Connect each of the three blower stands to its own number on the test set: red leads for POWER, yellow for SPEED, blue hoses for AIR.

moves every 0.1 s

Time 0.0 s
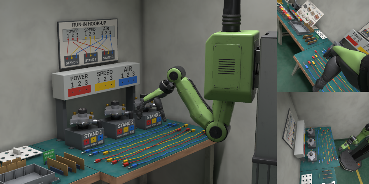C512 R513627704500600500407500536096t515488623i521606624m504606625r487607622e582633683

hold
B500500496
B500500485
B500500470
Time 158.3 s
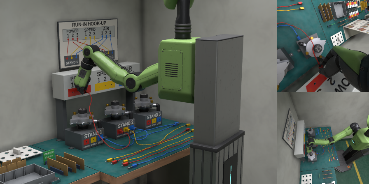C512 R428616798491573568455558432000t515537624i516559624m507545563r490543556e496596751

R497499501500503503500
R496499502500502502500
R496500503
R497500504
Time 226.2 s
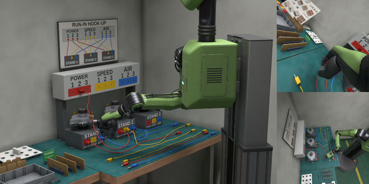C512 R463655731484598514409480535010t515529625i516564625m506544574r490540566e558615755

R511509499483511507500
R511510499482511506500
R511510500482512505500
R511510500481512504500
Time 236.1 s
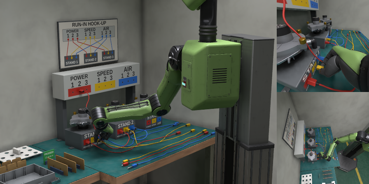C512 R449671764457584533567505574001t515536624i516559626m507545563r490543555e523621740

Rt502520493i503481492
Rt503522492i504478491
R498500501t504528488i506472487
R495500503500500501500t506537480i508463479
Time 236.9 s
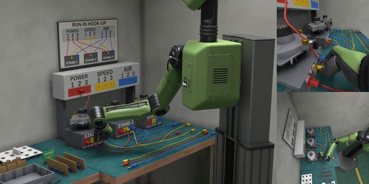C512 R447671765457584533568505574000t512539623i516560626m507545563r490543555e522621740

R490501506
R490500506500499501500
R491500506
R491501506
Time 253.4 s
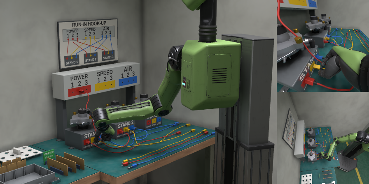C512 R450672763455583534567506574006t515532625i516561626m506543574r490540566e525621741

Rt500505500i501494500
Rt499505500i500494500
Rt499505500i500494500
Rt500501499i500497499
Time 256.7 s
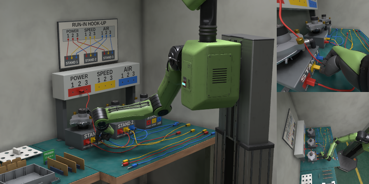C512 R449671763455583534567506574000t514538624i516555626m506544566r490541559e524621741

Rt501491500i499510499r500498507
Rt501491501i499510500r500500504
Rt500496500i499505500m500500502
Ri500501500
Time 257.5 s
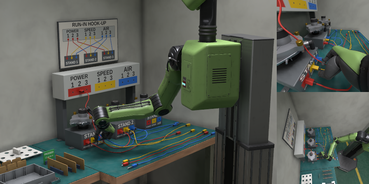C512 R450669762456583534567505574010t515529624i515564625m507543574r490540566e525621741

R510479480501495497500
R508480477500488493500
R506484478500481489500
R504488480500477487500
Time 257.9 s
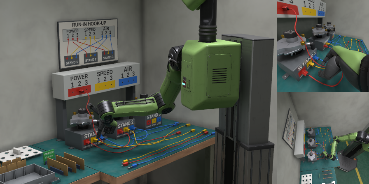C512 R455660751460588526549497587010t515529624i515564625m507543574r490540566e528619744

R502491481500476486500
R501492482501476486500
R501492482501475486500
R501493482502475487500
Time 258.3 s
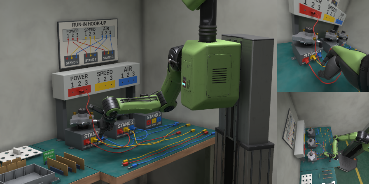C512 R456657743472595514512488599010t515529624i515564625m507543574r490540566e531618746

R501494481502475487500
R501494480502475488500
R500494480502475488500
R500495480503475488500
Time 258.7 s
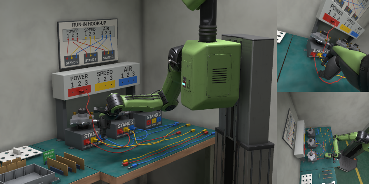C512 R457654734486598510472486595010t515529624i515564625m507543574r490540566e532617747

R501496480503475489500
R501496479504474490500
R501495479504474490500
R501495478505474491500
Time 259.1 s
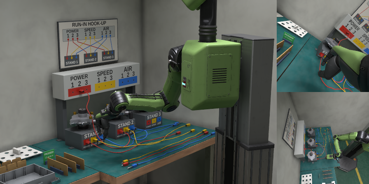C512 R458652726497599514435487575010t515529624i515564625m507543574r490540566e533618747

R500496478505474492500
R501496479505474492500
R501496479505475493500
R501496479504479495500
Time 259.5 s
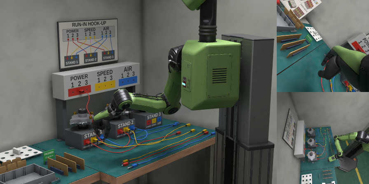C512 R459650717500598522411491544010t515529624i515564625m507543574r490540566e535620745

R501496480502483497500
R501497482500489499500
R502498485499494500500
R501499491499497500500
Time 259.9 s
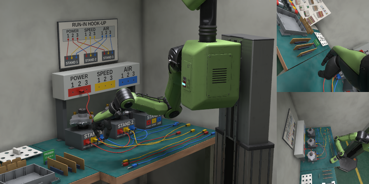C512 R459649710499598522405492530010t515529624i515564625m507543574r490540566e536624741

hold
hold
hold
B500500498
B500500491
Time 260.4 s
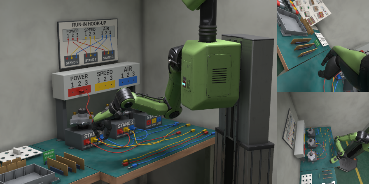C512 R459649710499598522405492530010t515529624i515564625m507543574r490540566e536624741

B500500480
R501500500 B500500469
R501500501500501500500 B500500459
B500500450
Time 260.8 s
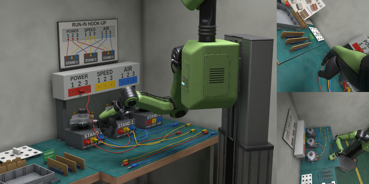C512 R466649722501598522409492541010t515529624i515564625m507543574r490540566e544624744

B500500442
R501500500 B500500436
B500500431
B500500427
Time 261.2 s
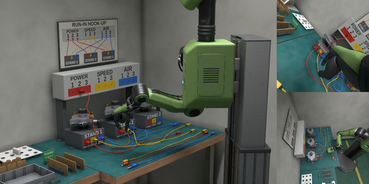C512 R483649742506598521419492558010t515529624i515564625m507543574r490540566e562624748

B500500423
B500500422
B500500422
B500500423
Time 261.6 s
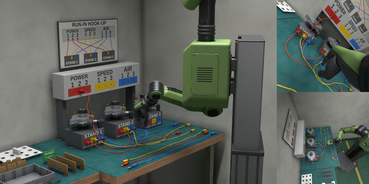C512 R504649760510598519433492574010t515529624i515564625m507543574r490540566e586624748

B500500426
B500500431
B500500437
B500500445
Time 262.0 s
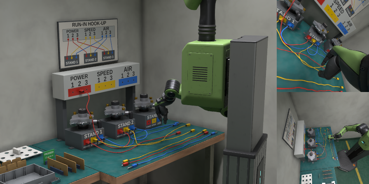C512 R531649773514598516452492587010t515529624i515564625m507543574r490540566e606624744

B500500453
B500500461
R499500500 B500500470
B500500481
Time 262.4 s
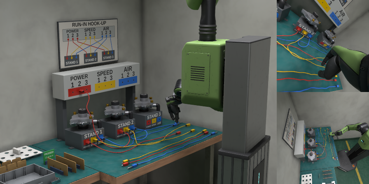C512 R545649778516598515462492592010t515529624i515564625m507543574r490540566e617624739

R499499500 B500500491
B504500491
R499500500 B512500480
B522499463
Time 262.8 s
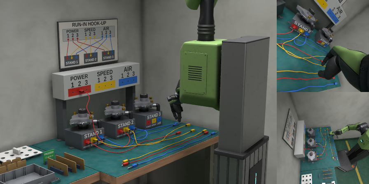C512 R548648779516598514465492593010t515529624i515564625m507543574r490540566e619624739

R499501501 B530499448
B535498439
B537498435
R501500500 B536498437
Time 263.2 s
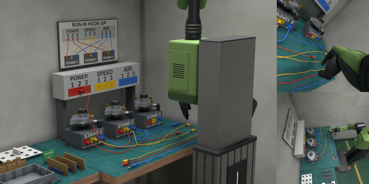C512 R559649792519598511483492598010t515529624i515564625m507543574r490540566e622624738

B532498444
B526499455
R500500499 B516499472
B506500489
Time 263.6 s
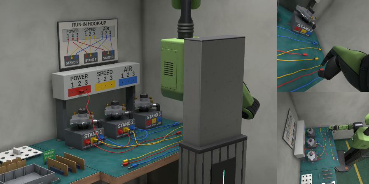C512 R570649800520598508497493600010t515529624i515564625m507543574r490540566e625624738

R500498498
hold
R499500500
hold
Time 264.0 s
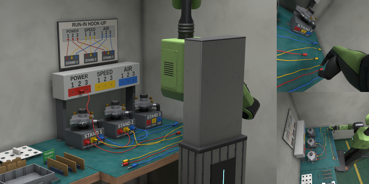C512 R570649799520598508497492600010t515529624i515564625m507543574r490540566e625624738

hold
hold
R497501503500498500500
R493503507500495499500
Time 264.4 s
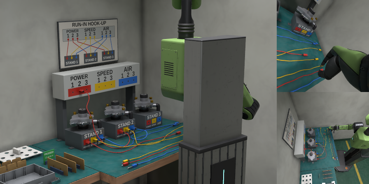C512 R569649800520598509494492600010t515529624i515564625m507543574r490540566e624625738

R492504509500491497500
R491504509501487495500
R489505510501482493500
R487506511502479491500
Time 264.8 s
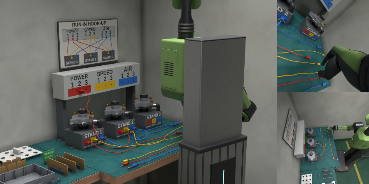C512 R564651805526595515471493596010t515529624i515564625m507543574r490540566e620627737

R487508512503477490500
R486509512504475489500
R486510511505475488500
R487511511506476488500
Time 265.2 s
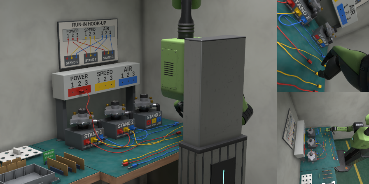C512 R559655811534588533437495578010t515529624i515564625m507543574r490540566e616630735

R487513512507477488500
R486515512507479490500
R486520513504486494500
R487524513501493497500
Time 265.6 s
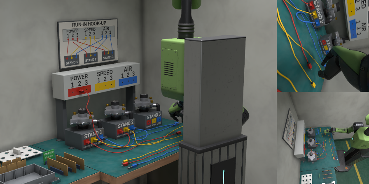C512 R553663817534581548419499559010t515529624i515564625m507543574r490540566e611634733

R491521509
R496515503499499501500
R499507500
R500502499
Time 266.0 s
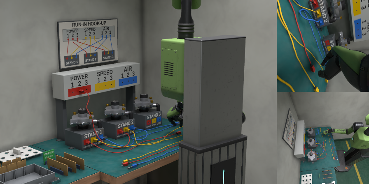C512 R551668819533581548418499558010t515529624i515564625m507543574r490540566e607636732

hold
R500500500500500500500
R500500500
R500503501
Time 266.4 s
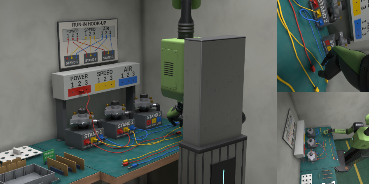C512 R551668819533581548418499558010t515529624i515564625m507543574r490540566e607636732

R499507501
R499511502499501501500
R499515503498501501500
R499518503498501501500
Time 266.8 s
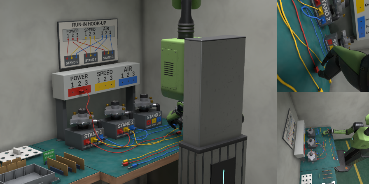C512 R551674820533582546419500559010t515529624i515564625m507543574r490540566e605637731

R500518503
R501513502
R501508501499500500500
R500504500
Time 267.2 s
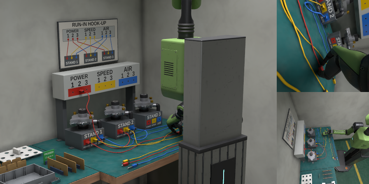C512 R551679821533583545419500559010t515529624i515564625m507543574r490540566e604637731

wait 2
Rt500504499i500497499
Rt501511497i501491497m500500498r500500498
Rt500502501i500499501m500500501r500500501
Rt500498502i500503502r500500501
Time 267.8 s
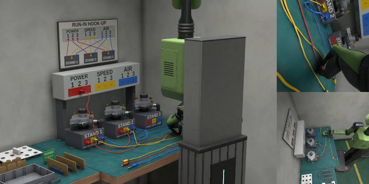C512 R551679821533583545419500559003t515534623i516561624m507543573r490540565e603637731

Rt501505499i501496499m499500500r499500500
Rt502520493i503481493m500500497r500500497
Rt501516495i502485495
Rt501510497i501491497m500500497r500500497
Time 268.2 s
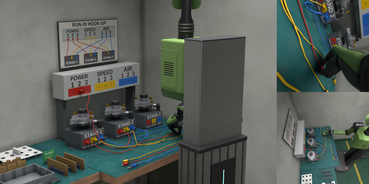C512 R551679821533583545419500559000t515536623i516559624m507543572r490540564e603637731

R500499500t501510497i501491497m500500497r500500497
R499494499t501511497i501490497m500500497
R497487498501500500500t502512496i502489497m500500497r500500497
R493477497t502513496i502488496m500500497
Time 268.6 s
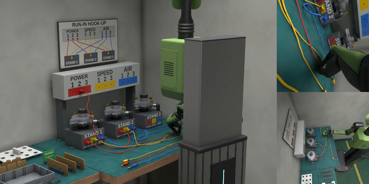C512 R550677820533583545419500559000t515536624i516559625m507544568r490540560e604637731

R488469496502499500500t502514495i502487495m500500497r500501497
R480461496503496499500t502515495i502486495m500500497
R474456495504493497500m500500497r500501498
R469453494504489494500t502516495i503486495m500501498r500501498
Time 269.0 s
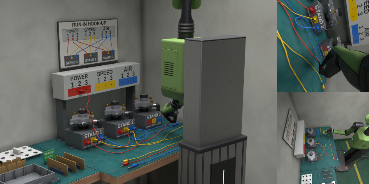C512 R542660818531580551416499554000t515536624i516559625m507544564r490541557e599638733

R465452494505486492500t502516494i503485494r500501499
R463453494506484492500t502517494i502484494m500501499r500501499
R462455494506483492500
R462456494506482492500t503519493i503482493
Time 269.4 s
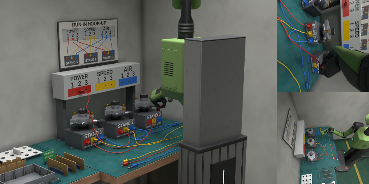C512 R526639816527572565406506533000t515536624i516559625m507545563r490543556e580640736

R462456494507482492500t503520492i503480492
R461457495508481492500t504523490i504478490
R460458495509480492500t504525489i505476489
R461459495509480493500
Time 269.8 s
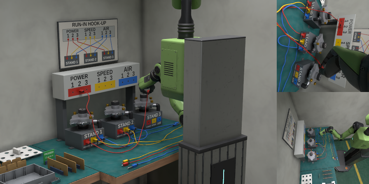C512 R509619814513560579401515505000t515537624i516559625m507545563r490543556e557636739

R464463495509482494500i505475489
R469468495507486496500
R474474496504490499500
R481482498502494501500
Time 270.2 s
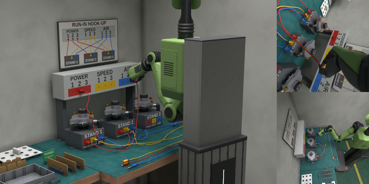C512 R494604812499551586403522486000t515537624i516558625m507545563r490543556e541629741

R488488499
R494494499500499501500
hold
hold
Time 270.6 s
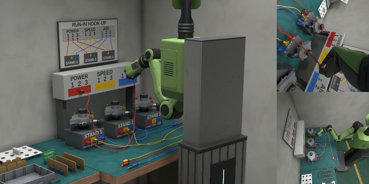C512 R491601812496550586404521483000t515537624i516558625m507545563r490543556e538627742

hold
hold
B500500505
B500500517
B500500535
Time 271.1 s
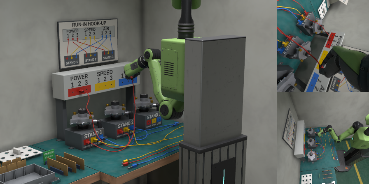C512 R488601810494550586404520481000t515537624i516558625m507545563r490543556e536627741

B500500550
R498500499 B500500560
B500500563
B500500560
